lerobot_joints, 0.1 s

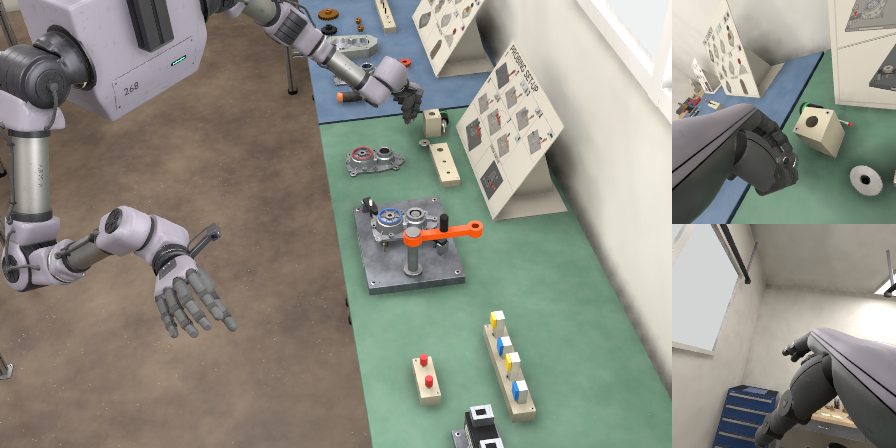R joints 2 25 129 146 50 -109, 569 -330 464, 88 -15 -44, 32 -50 80, 96, tips 15 -12 123, 26 105 124, 5 106 125, -16 106 122, -40 102 103. L joints -24 48 59 15 -48 105, 143 769 53, -2 -1 -100, 20 -98 1, 22, tips 15 -27 124, 22 -64 126, 5 -64 125, -12 -41 57, -27 -39 52. Torso joints 681. Base. Camera 1238 -794 1333, -51 56 -66, 78 63 -7
{"right_j1.pos": 2.1, "right_j2.pos": 25.3, "right_j3.pos": 128.9, "right_j4.pos": 146.3, "right_j5.pos": 50.0, "right_j6.pos": -108.8, "right_grip.pos": 100, "right_thumb_x.pos": 15.0, "right_thumb_y.pos": -12.1, "right_thumb_z.pos": 123.1, "right_index_x.pos": 25.9, "right_index_y.pos": 105.4, "right_index_z.pos": 124.4, "right_middle_x.pos": 5.0, "right_middle_y.pos": 106.3, "right_middle_z.pos": 125.3, "right_ring_x.pos": -16.1, "right_ring_y.pos": 106.2, "right_ring_z.pos": 121.7, "right_little_x.pos": -39.7, "right_little_y.pos": 102.0, "right_little_z.pos": 103.2, "left_j1.pos": -24.4, "left_j2.pos": 47.7, "left_j3.pos": 58.7, "left_j4.pos": 15.3, "left_j5.pos": -47.5, "left_j6.pos": 104.6, "left_grip.pos": 23, "left_thumb_x.pos": 14.9, "left_thumb_y.pos": -27.0, "left_thumb_z.pos": 124.2, "left_index_x.pos": 21.9, "left_index_y.pos": -63.7, "left_index_z.pos": 125.7, "left_middle_x.pos": 5.0, "left_middle_y.pos": -64.0, "left_middle_z.pos": 125.4, "left_ring_x.pos": -11.6, "left_ring_y.pos": -40.9, "left_ring_z.pos": 57.0, "left_little_x.pos": -27.4, "left_little_y.pos": -38.7, "left_little_z.pos": 52.1, "t1.pos": 681.0, "forward.pos": 0.0, "left.pos": 0.0, "turn_left.pos": 0.0}

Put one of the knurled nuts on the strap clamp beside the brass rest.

{"right_j1.pos": 2.1, "right_j2.pos": 25.2, "right_j3.pos": 128.9, "right_j4.pos": 146.2, "right_j5.pos": 50.0, "right_j6.pos": -108.8, "right_grip.pos": 100, "right_thumb_x.pos": 15.0, "right_thumb_y.pos": -12.0, "right_thumb_z.pos": 123.1, "right_index_x.pos": 25.9, "right_index_y.pos": 105.4, "right_index_z.pos": 124.4, "right_middle_x.pos": 5.0, "right_middle_y.pos": 106.3, "right_middle_z.pos": 125.3, "right_ring_x.pos": -16.1, "right_ring_y.pos": 106.2, "right_ring_z.pos": 121.8, "right_little_x.pos": -39.7, "right_little_y.pos": 102.0, "right_little_z.pos": 103.2, "left_j1.pos": -33.5, "left_j2.pos": 50.8, "left_j3.pos": 75.8, "left_j4.pos": 16.4, "left_j5.pos": -53.8, "left_j6.pos": 105.9, "left_grip.pos": 7, "left_thumb_x.pos": 17.9, "left_thumb_y.pos": -47.5, "left_thumb_z.pos": 118.2, "left_index_x.pos": 20.9, "left_index_y.pos": -52.2, "left_index_z.pos": 122.1, "left_middle_x.pos": 5.0, "left_middle_y.pos": -54.4, "left_middle_z.pos": 121.3, "left_ring_x.pos": -11.6, "left_ring_y.pos": -41.9, "left_ring_z.pos": 56.0, "left_little_x.pos": -27.4, "left_little_y.pos": -39.6, "left_little_z.pos": 51.2, "t1.pos": 681.0, "forward.pos": -0.1, "left.pos": -0.2, "turn_left.pos": 0.0}
